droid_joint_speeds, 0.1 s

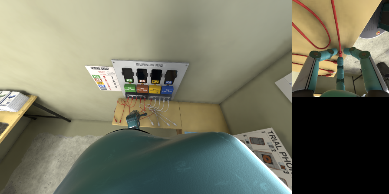R joints 15 -8 103 -12 -60 -145, 383 -76 18, 5 16 -99, -72 69 8, 21, tips 0 -18 152, 16 9 152, -17 10 153. Torso joints 774. Base. Head -30 57. Camera 90 -34 855, 47 -27 -84, -49 -87 0

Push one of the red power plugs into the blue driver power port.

[0.00, 0.00, 0.00, 0.00, 0.00, 0.00, 0.90, 0.000, 0.000, 0.000, 0.000, 0.000, 0.000, 0.000, 0.000, 0.000, 0.000, 0.000, 0.000, 0.00, 0.00, 0.00]
